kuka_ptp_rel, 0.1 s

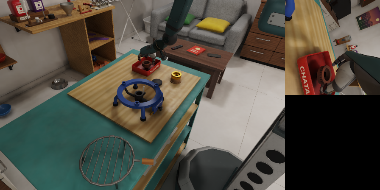R joints -7 88 77 -33 -34, 667 65 71, 28 -30 -91, 83 54 8, 46, tips 15 5 125, 15 89 126, 6 44 73. Torso joints 936. Camera 9 757 605, 54 -54 -65, -70 -71 2

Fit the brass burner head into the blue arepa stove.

PTP_REL {A1 -0.01, A2 -0.72, A3 1.07, A4 -0.36, A5 0.00}
GRIP(48.1)
